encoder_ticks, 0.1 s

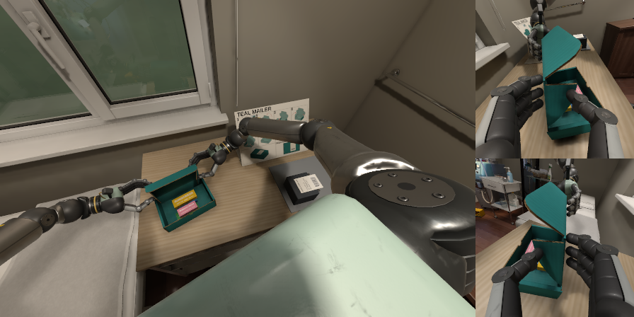R joints 56 40 -79 67 -45 51 99, 558 -85 171, -10 95 -31, 96 17 23, 36, tips 0 -28 145, 23 26 147, 0 26 146, -23 26 147. L joints 64 47 -99 75 -19 54 118, 551 116 175, -6 -95 -30, -96 13 -23, 36, tips 0 28 145, 23 -26 146, 0 -26 147, -23 -26 146. Torso joints 839. Base. Head -30 52. Camera 123 -36 778, 53 -31 -79, -50 -87 0
2690,2500,1145,2805,1532,2628,3175,36,0,-28,145,23,26,147,0,26,146,-23,26,147,2780,2584,922,2900,1836,2667,3386,36,0,28,145,23,-26,146,0,-26,147,-23,-26,146,839,0,0,2048,1708,2640

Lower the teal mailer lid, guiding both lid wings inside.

2646,2549,1158,2902,1597,2558,3086,35,0,-27,145,23,26,147,0,26,146,-23,26,146,2766,2619,902,2968,1888,2602,3267,37,0,28,145,23,-25,146,0,-26,147,-23,-27,147,839,0,0,2048,1708,2640
